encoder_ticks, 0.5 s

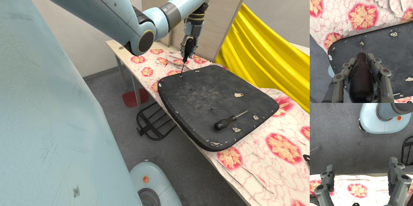R joints -25 0 132 0 -106 0, 217 -242 854, 0 0 -100, 0 100 0, 104. L joints 39 21 66 17 -108 -127, 549 419 948, -2 -1 -100, 88 -47 -2, 22. Torso joints 544. Camera 113 63 1216, 35 52 -78, 83 -55 0
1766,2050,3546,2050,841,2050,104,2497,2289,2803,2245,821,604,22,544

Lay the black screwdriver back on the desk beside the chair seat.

1766,2050,3547,2050,841,2050,104,2491,2290,2810,2247,825,579,33,544
